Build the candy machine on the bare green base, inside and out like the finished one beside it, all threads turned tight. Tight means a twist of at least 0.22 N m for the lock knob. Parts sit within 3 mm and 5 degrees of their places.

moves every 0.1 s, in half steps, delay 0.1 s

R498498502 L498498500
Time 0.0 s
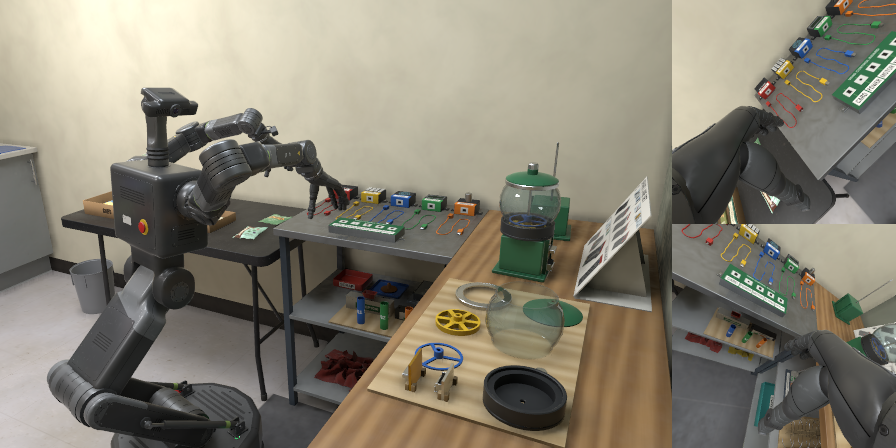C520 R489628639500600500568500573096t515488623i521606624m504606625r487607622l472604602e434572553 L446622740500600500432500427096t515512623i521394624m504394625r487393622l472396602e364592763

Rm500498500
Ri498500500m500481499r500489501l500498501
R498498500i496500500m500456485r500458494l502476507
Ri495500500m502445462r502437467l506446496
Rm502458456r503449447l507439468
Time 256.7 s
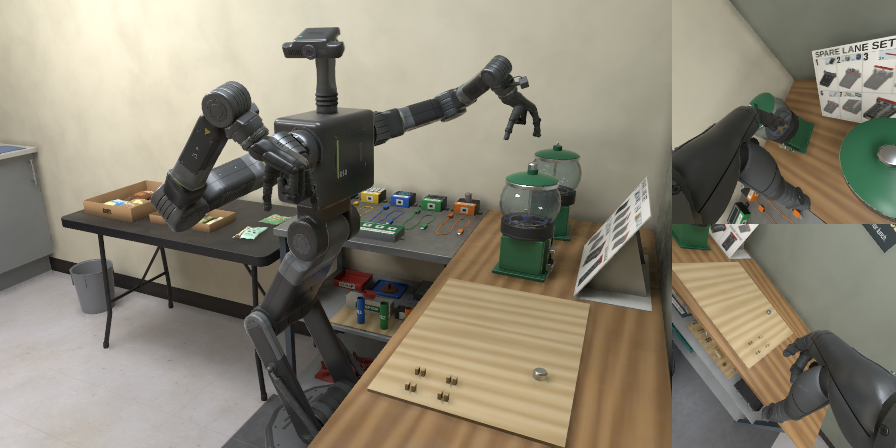C520 R475580501500600500599500488064t515497625i519598626m504555610r490541566l479539560e412588534 L644580667500600500407500463096t515512623i524396625m506394625r490460566l479461560e600564727

Rt500493498m502535506
Rt500497499m501515499
Rm500505500
hold
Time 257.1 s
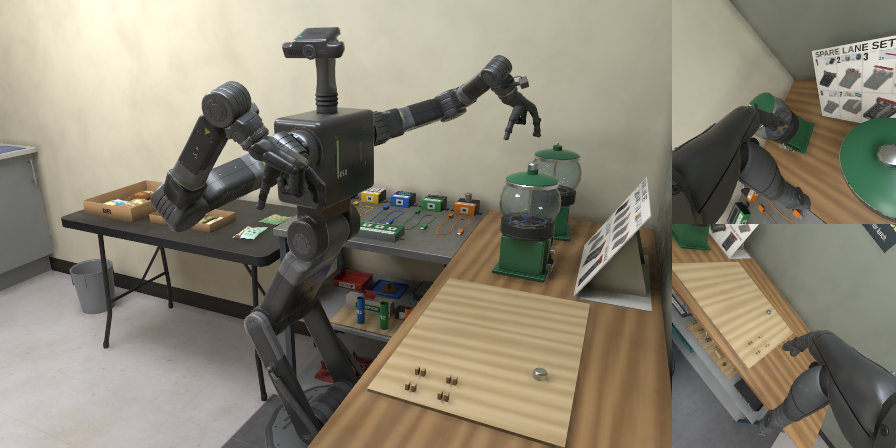C520 R475580501500600500599500488096t515488623i524604625m506604625r490541566l479539560e412588534 L644580667500600500407500463096t515512623i524396625m506394625r490460566l479461560e600564727

Ri500502499m500501500
B500500503
B498499511
B497497522
B495496533
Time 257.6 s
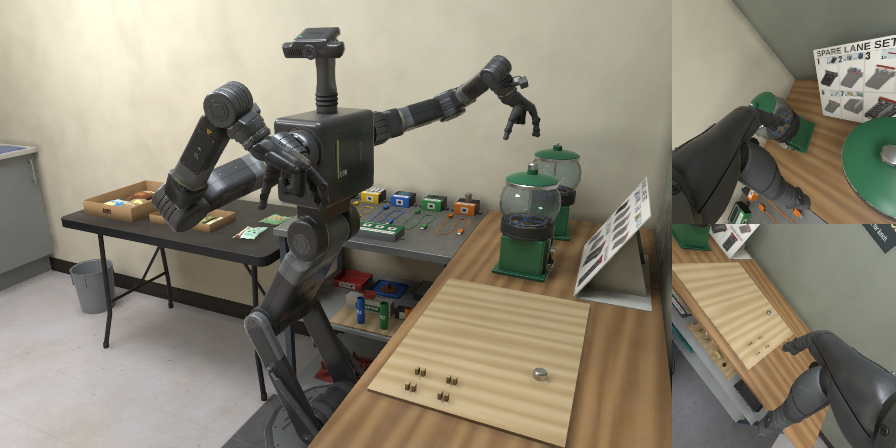C520 R477580501500600500599500489096t515488623i524602626m506606625r490541566l479539560e413588533 L644580669500600500408500462096t515512623i524396625m506394625r490460566l479461560e598564728

B494495542
B492494551
B492492559
B491492566
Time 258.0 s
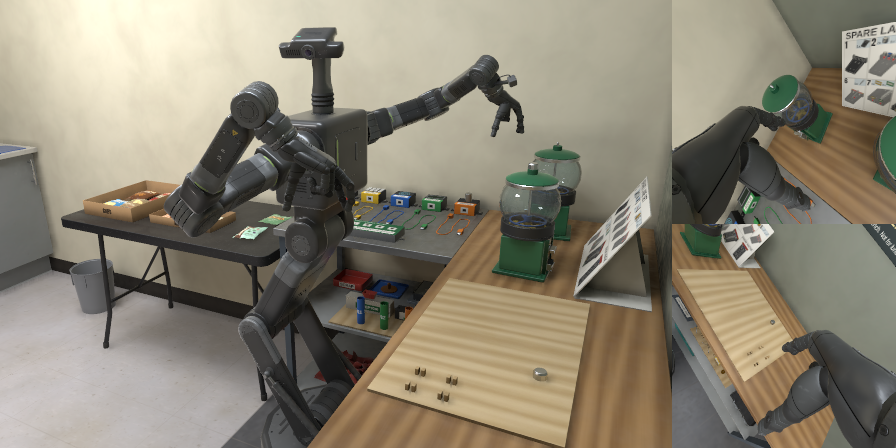C520 R490580499500600500600500501096t515488623i524602626m506606625r490541566l479539560e423588523 L636580687500600500413500451096t515512623i524396625m506394625r490460566l479461560e584564740

B490491572
B489490577
B489490578
L500498500 B489490581
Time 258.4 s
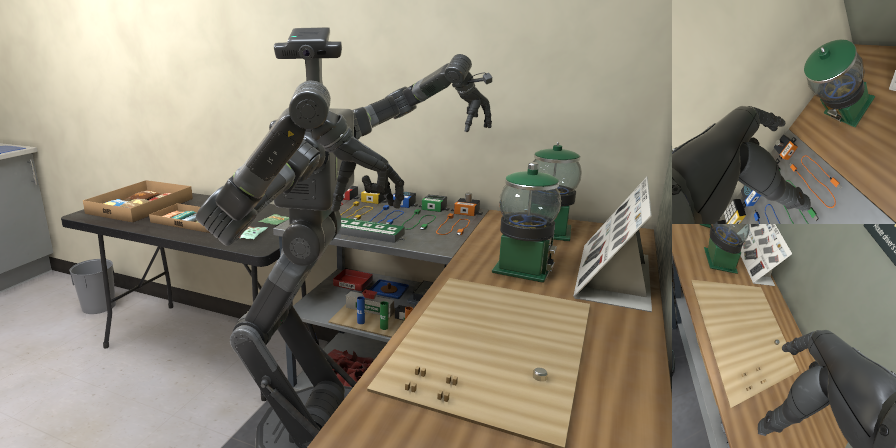C520 R515580500500600500597500522096t515488623i524602626m506606625r490541566l479539560e444588510 L618580714500600500425500434096t515512623i524396625m506394625r490460566l479461560e556564755

B489490581
B489490580
B489490578
B489490573
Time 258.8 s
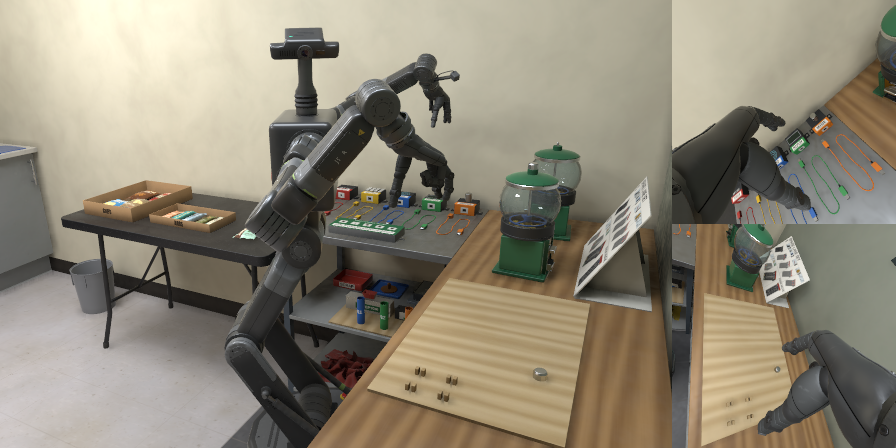C520 R542580508500600500589500545096t515488623i524602626m506606625r490541566l479539560e471588501 L591580741500600500443500418096t515512623i524396625m506394625r490460566l479461560e521564765

B490491569
B491493562
B492494554
B493494546
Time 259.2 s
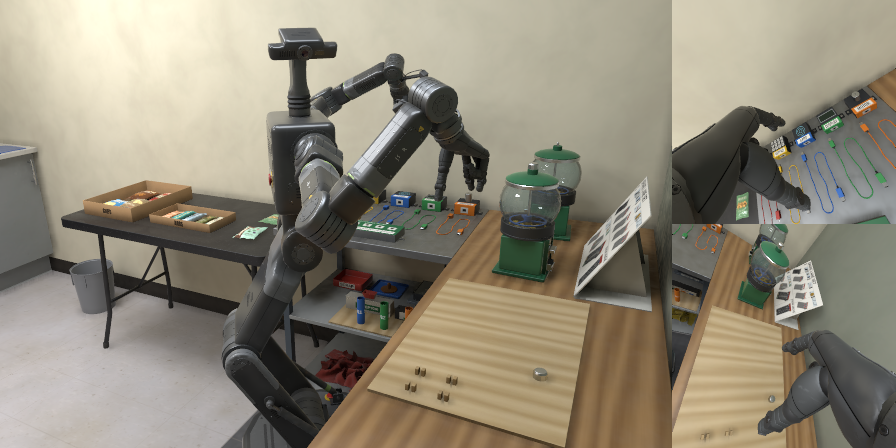C520 R562580519500600500578500562096t515488623i524602626m506606625r490541566l479539560e495588498 L563580757500600500461500408096t515512623i524396625m506394625r490460566l479461560e489564767

B495495537
B497497526
B498498516
B499499506
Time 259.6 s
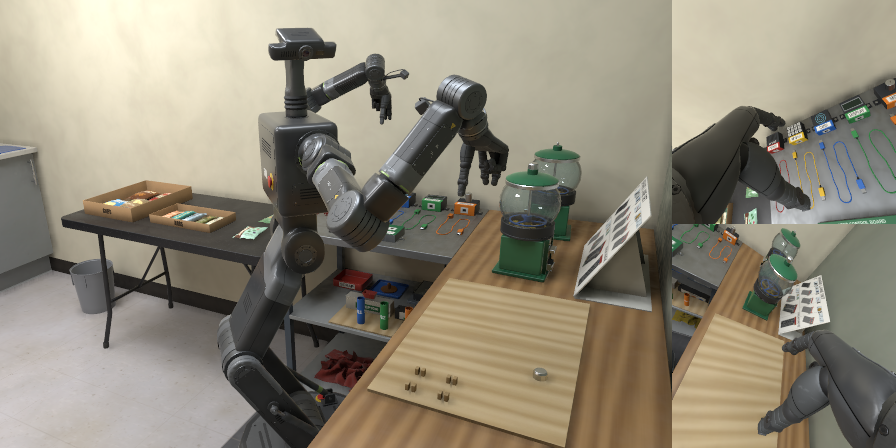C520 R573580527500600500570500571096t515488623i524602626m506606625r490541566l479539560e509588498 L546580764500600500472500404096t515512623i524396625m506394625r490460566l479461560e472564765

hold
hold
hold
hold
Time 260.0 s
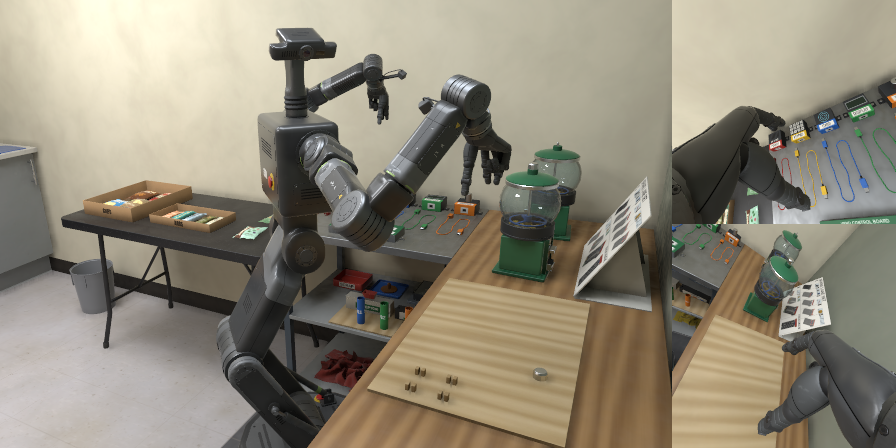C520 R574580528500600500570500572096t515488623i524602626m506606625r490541566l479539560e510588498 L544580764500600500473500404096t515512623i524396625m506394625r490460566l479461560e470564765

hold
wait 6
R504510498t500509502i500499500m500496500
R508524495t500514502i500494500m500491500
R511546489t500516501i500491499m500487500
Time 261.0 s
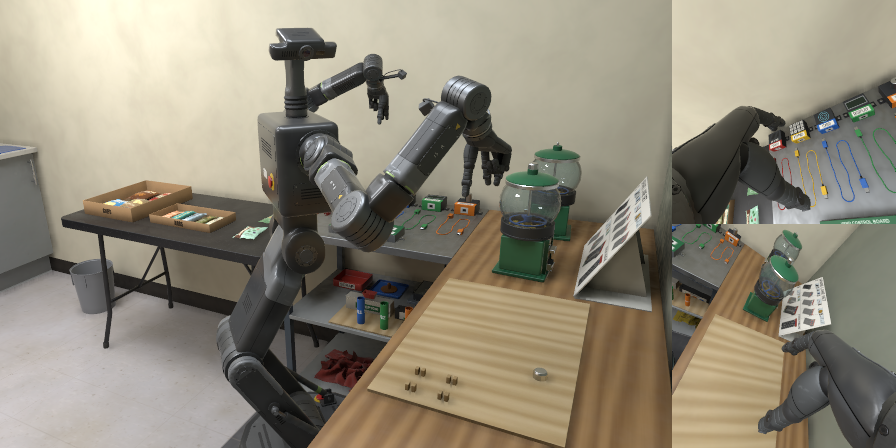C520 R574581528500600500570500572095t515492624i523599626m506604625r490541566l479539560e510588498 L544580764500600500473500404096t515512623i524396625m506394625r490460566l479461560e470564765

R517564484t500512500i500494499m500487500
R520584480t500510499i500492499m500488500
R524598476t500512500i500489500m500488500
R526604474t500507500i500489500m500488500e466530503
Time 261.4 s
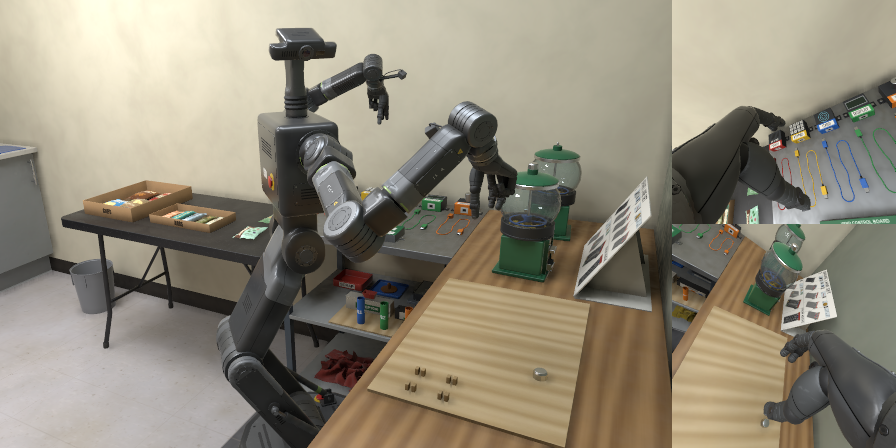C520 R578595525500600500570500572065t515508624i523589625m506588625r490541566l479539560e506594499 L544580764500600500473500404096t515512623i524396625m506394625r490460566l479461560e470564765

R527606471t500505500i500489500m500490500e470524503
R527604471t500503500i500495500m500495500e476518502
R529604471t500503500i500496500m500497500
R531602469500498498500t500499500i500499500m501500500
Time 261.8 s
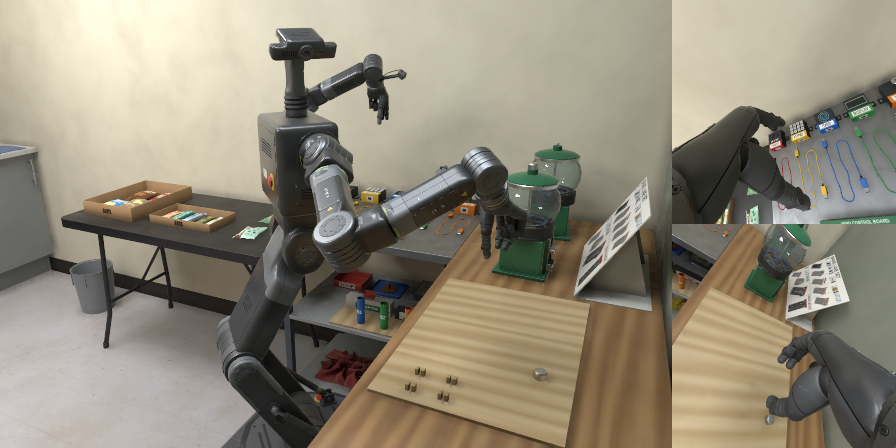C520 R583616519499600500570500572047t515515624i523577626m506577625r490541566l479539560e500599499 L544580764500600500473500404096t515512623i524396625m506394625r490460566l479461560e470564765

R533602467t500506499i500495499m500496499r500500499l500500499
R537598464t500501500i500499500m500499500r499500500l500501500
R539596460t500507500i500497500m500497500l500500499
R546588454t500499501i500502501m500501501r500500501l500500501e538480498
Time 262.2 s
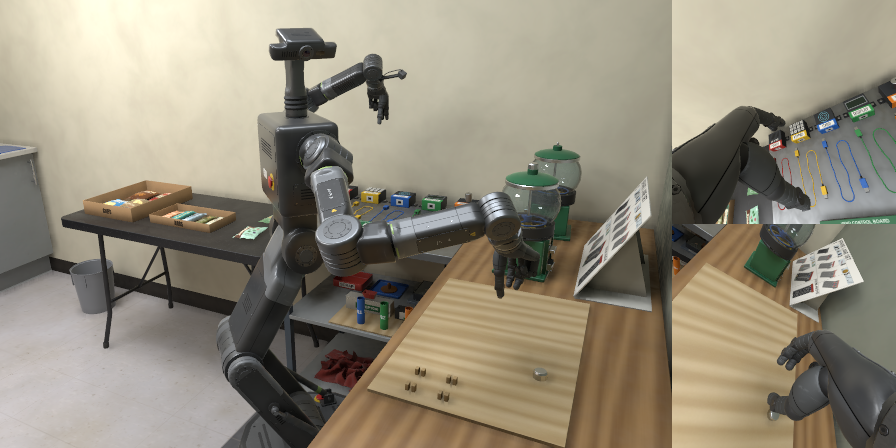C520 R589636512500600501569500573041t515518624i523575625m506575625r490540566l479539559e500601500 L544580764500600500473500404096t515512623i524396625m506394625r490460566l479461560e470564765

R550578451t500499500i500501500e552472499
R548558453
R540540460
R535530465498498500500l500500499
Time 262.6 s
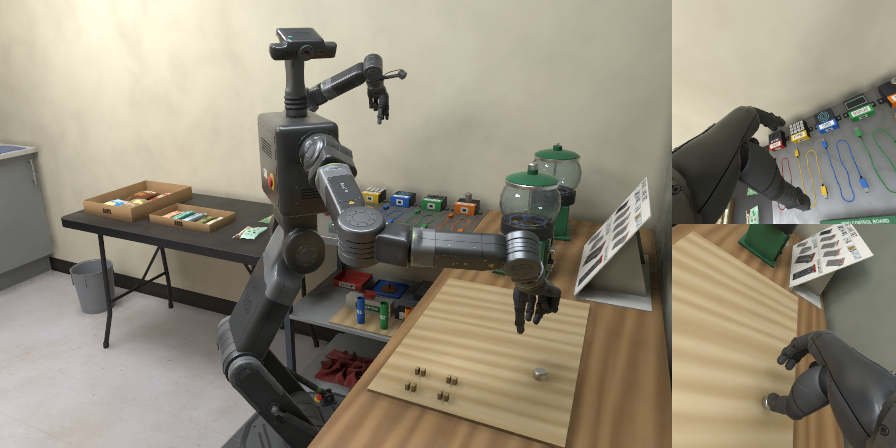C520 R598651502500600501569500573042t515518624i523575625m506575626r490540566l479539560e509597500 L545580764500600500473500404096t515512623i524396625m506394625r490460566l479461560e470564765

R531530469
R525540472
R518550480500500498500
R511548491
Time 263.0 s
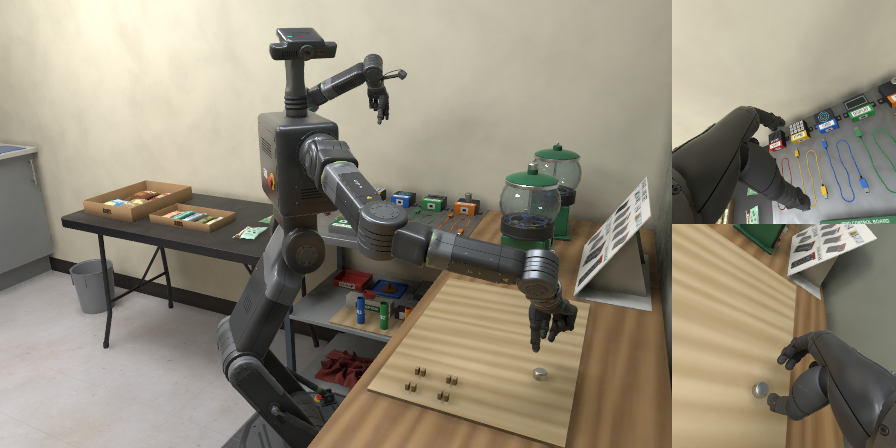C520 R604658496499600500568500573042t515518624i523576625m506575626r490540566l479539559e519595502 L545580764500600500473500404096t515512623i524396625m506394625r490460566l479461560e470564765

R506536499
R500522502
R498512502
hold
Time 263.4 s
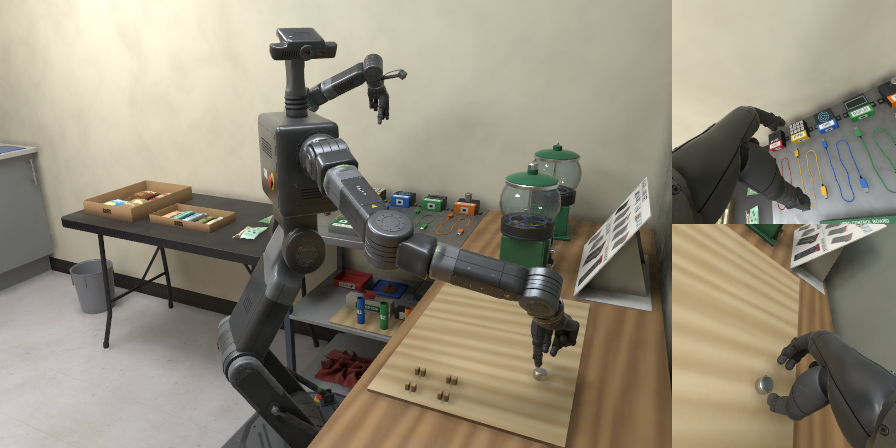C520 R605665495500600500568500573042t515518624i523576625m506575626r490540566l479539559e523601506 L545580764500600500473500404096t515512623i524396625m506394625r490460566l479461560e470564765

hold
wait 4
R498496500
hold
hold
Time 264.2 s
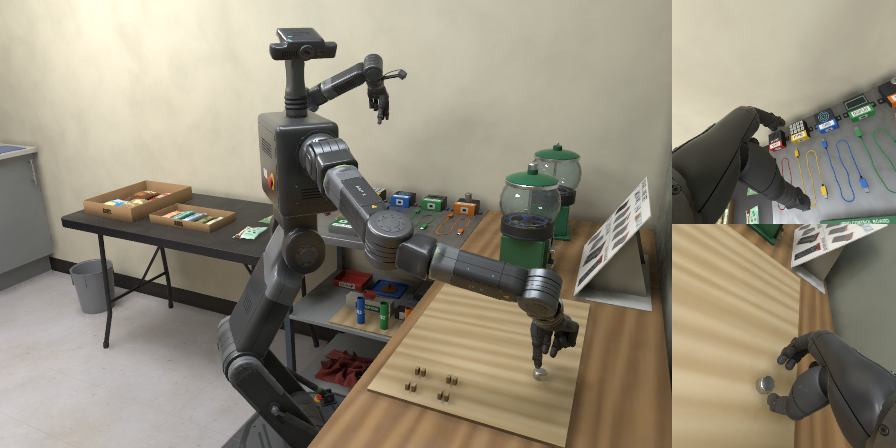C520 R605665495500600500568500573042t515518624i523576625m506575626r490540566l479539559e523602506 L545580764500600500473500404096t515512623i524396625m506394625r490460566l479461560e470564765

R500498502
hold
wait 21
R498502502
R496522502
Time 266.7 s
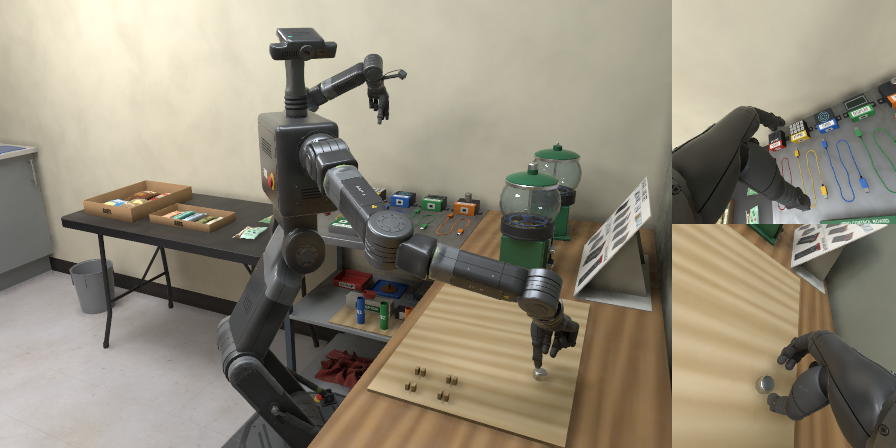C520 R605665495500600500568500573042t515518624i523576625m506575626r490540566l479539559e523602506 L545580764500600500473500404096t515512623i524396625m506394625r490460566l479461560e470564765

R494542503
R496542502
R498530500
R500516500498500500500
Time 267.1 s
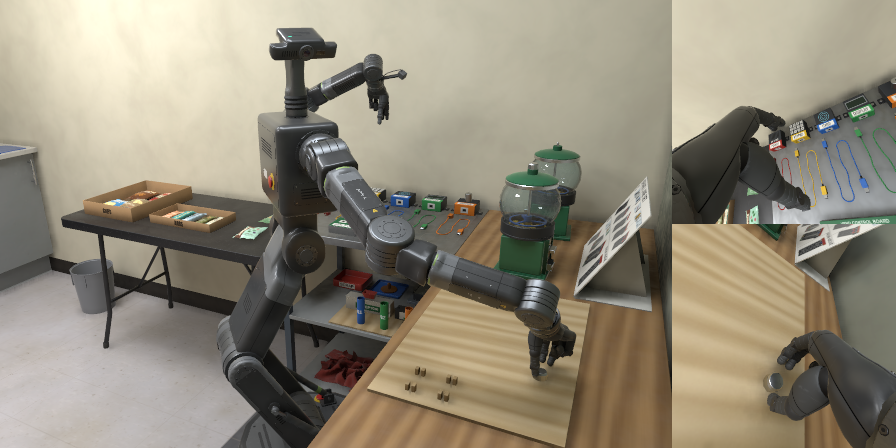C520 R604672495500600500568500573042t515518624i523576625m506575626r490540566l479539559e524605508 L545580764500600500473500404096t515512623i524396625m506394625r490460566l479461560e470564765

R498510502
R500504502
R500502502
R500500500
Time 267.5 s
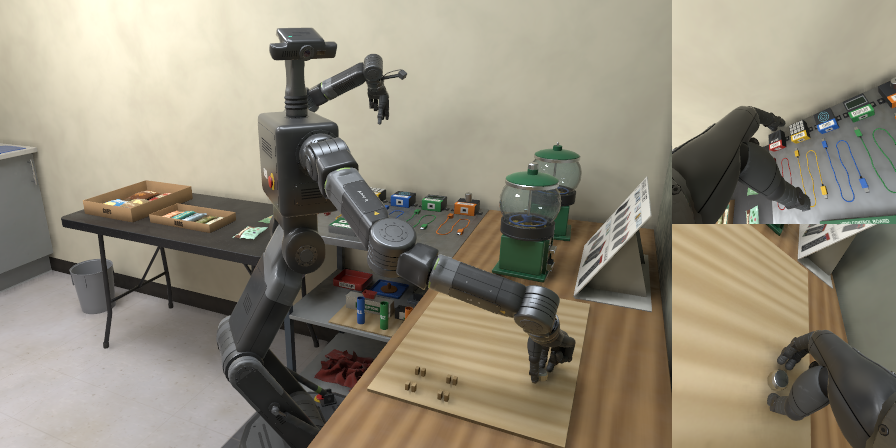C520 R604675495500600500568500573042t515518624i523576625m506575626r490540566l479539559e525607509 L545580764500600500473500404096t515512623i524396625m506394625r490460566l479461560e470564765

hold
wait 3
Rt500502500i500498500m500497500
R498498502t500505500i500495500m500495500
Rm500494500
